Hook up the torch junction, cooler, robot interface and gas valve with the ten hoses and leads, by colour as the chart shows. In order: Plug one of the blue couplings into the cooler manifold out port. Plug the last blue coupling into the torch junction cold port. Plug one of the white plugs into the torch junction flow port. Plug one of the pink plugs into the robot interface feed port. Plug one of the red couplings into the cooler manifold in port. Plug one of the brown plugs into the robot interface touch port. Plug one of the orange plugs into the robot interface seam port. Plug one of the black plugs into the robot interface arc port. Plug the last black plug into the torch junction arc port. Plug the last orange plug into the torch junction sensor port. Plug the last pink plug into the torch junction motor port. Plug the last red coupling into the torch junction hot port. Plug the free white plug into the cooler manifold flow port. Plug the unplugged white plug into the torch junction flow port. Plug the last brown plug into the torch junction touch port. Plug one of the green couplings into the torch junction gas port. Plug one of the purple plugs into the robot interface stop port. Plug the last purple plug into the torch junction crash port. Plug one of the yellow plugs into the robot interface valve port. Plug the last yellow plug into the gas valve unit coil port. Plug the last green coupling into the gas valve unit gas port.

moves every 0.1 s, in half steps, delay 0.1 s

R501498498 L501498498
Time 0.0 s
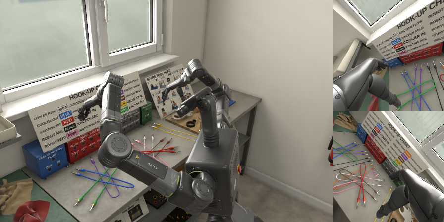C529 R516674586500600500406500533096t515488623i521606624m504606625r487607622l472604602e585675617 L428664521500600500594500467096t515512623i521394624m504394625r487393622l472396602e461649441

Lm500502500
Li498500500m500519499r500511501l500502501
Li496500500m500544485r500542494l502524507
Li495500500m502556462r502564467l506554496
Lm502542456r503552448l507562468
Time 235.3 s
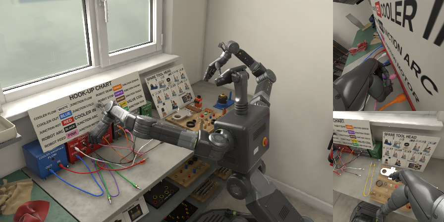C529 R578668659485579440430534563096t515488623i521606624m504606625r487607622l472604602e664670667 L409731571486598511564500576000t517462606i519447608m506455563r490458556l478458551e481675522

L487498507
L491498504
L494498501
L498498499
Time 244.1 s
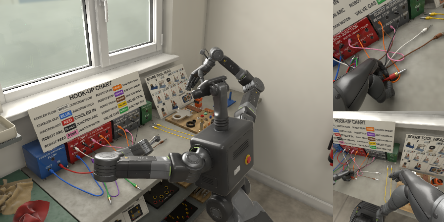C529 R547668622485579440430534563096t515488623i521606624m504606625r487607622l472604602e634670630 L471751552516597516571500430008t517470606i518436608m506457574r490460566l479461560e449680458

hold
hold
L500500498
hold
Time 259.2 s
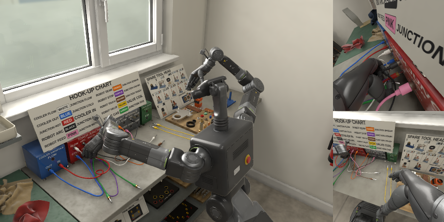C529 R547668622485579440430534563096t515488623i521606624m504606625r487607622l472604602e634670630 L404744559480597517565500576006t517468606i518438608m506457574r490459566l479460559e452678496

Li500505500
Lt500498500i500505500
Lt500498500i500505500
Lt500498500i501505500
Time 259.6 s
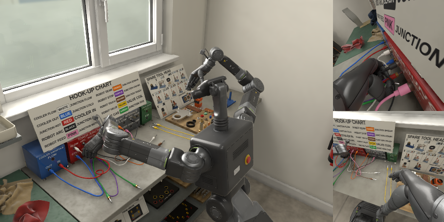C529 R547668622485579440430534563096t515488623i521606624m504606625r487607622l472604602e634670630 L404744559480596517565500576000t517465606i518444608m506457574r490459566l479460559e452678497

Lt500497500i500501500
Lt500497498i501505497
Lt502486492i503515490m500500497r500500498l500500498
L501496498t503482488i505519486r500500497
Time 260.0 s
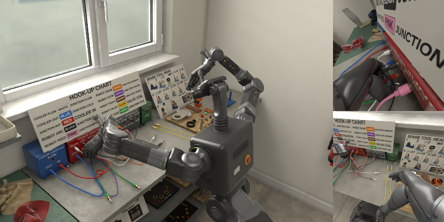C529 R547668622485579440430534563096t515488623i521606624m504606625r487607622l472604602e634670630 L404744559480596517565500576000t517463606i519445608m506457574r490459566l479460559e452678497

Lt502486491i503515490m500500497l501500497
Lt502488493i503513492m500500497r500500497
L500498498m500500497r500500497l501499498
Lm500500497l500500498
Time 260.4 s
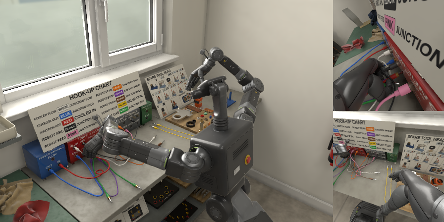C529 R547668622485579440430534563096t515488623i521606624m504606625r487607622l472604602e634670630 L404744559480596517565500576000t518463606i519446608m506457570r490459562l479460556e452678497

Lm500500497r500500497l500500498
hold
L496498501m500500497r500499497l500499498
L492500502t501487493i503514491m500500497l500499498
L487498507502500501500t502484490i504517488r500499498
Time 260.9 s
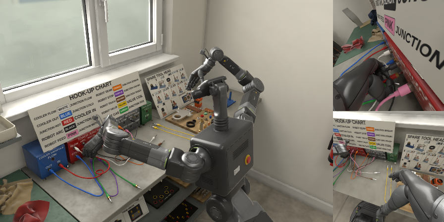C529 R547668622485579440430534563096t515488623i521606624m504606625r487607622l472604602e634670630 L404744559480597517564500576000t518463606i519446608m506456566r490459558l479460553e452678497

L486498510t503481488i505519486m500499498r500499498l500499499
L484496512t503479486i505521484l500499499
L483496514t504477483i506523481r500499499
Lt504475481i506525479
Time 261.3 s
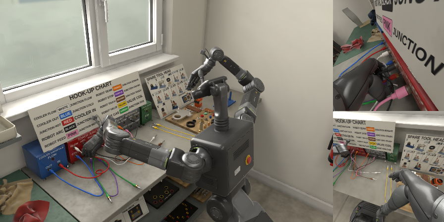C529 R548668622485579441430534563096t515488623i521606624m504606625r487607622l472604602e634670630 L403744559480596517564500577000t517462606i519446609m506456563r490458556l478458551e453679498

L488498509
hold
hold
hold
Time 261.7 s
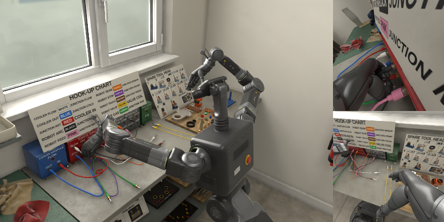C529 R547668622485579440430534563096t515488623i521606624m504606625r487607622l472604602e634670630 L401744561479596517564500577000t517462606i519446609m506455563r490458556l478458551e453680500

L489496507
L486498510
L486498512
L488498509
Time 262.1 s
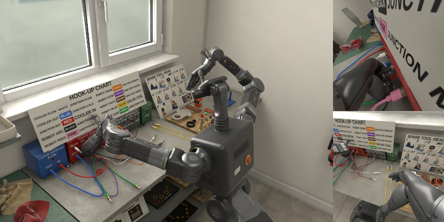C529 R548668622485579441430534563096t515488623i521606624m504606625r487607622l472604602e634670630 L401744561479596517564500577000t517462606i519446609m506455563r490458556l478458551e453680500

L489498507
L493498504
L498498500
L501498498
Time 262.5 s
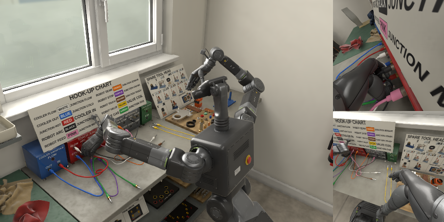C529 R548668622485579441430534563096t515488623i521606624m504606625r487607622l472604602e634670630 L401744561479596518564500577000t517462606i519446609m506455563r490458556l478458551e453680500

L501498498
L501498498
hold
Lt505475480i507526478
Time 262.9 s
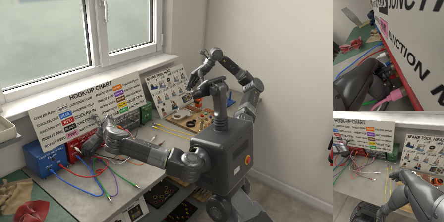C529 R547668623485579440430534563096t515488623i521606624m504606625r487607622l472604602e634670630 L401744561479596518564500577000t517462606i519446609m506455563r490458556l478458551e453679499

hold
hold
hold
hold
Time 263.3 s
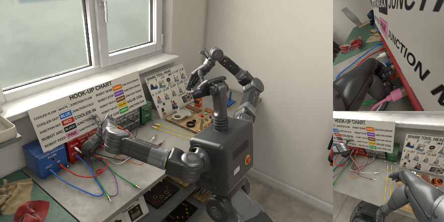C529 R547668623485579440430534563096t515488623i521606624m504606625r487607622l472604602e634670630 L401744561479596518564500577000t517462606i519446609m506455563r490458556l478458551e453679499

hold
hold
hold
hold
